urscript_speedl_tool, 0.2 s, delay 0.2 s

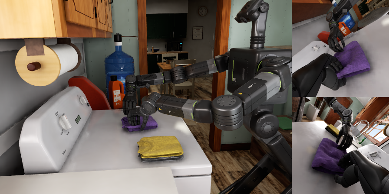R -82 423 1160, 1 96 -26, 1 -26 -96, 30, tips 15 24 124, 21 69 125, 4 69 125, -12 70 121, -28 72 109. L -41 424 1009, -14 96 23, 49 27 -83, 29, tips 15 -25 124, 21 -69 125, 4 -69 125, -12 -70 122, -27 -72 109. Base. Camera 1353, -1 26 96, 100 2 0

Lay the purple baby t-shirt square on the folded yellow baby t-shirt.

speedl(in_tool([-0.001, -0.003, 0.006, -0.01, 0.01, 0.00]), a=5) # right
rq_move(175) # right
set_thumb([0.000, 0.000, 0.000]) # right
set_index([0.000, 0.000, 0.000]) # right
set_middle([0.000, 0.000, 0.000]) # right
set_ring([0.000, 0.000, 0.000]) # right
set_little([0.000, 0.000, 0.000]) # right
speedl(in_tool([-0.002, 0.002, 0.007, 0.00, 0.00, 0.00]), a=5) # left
rq_move(176) # left
set_thumb([0.000, 0.000, 0.000]) # left
set_index([0.000, 0.000, 0.000]) # left
set_middle([0.000, 0.000, 0.000]) # left
set_ring([0.000, 0.000, 0.000]) # left
set_little([0.000, 0.000, 0.000]) # left
set_base([0.000, 0.000, 0.00])
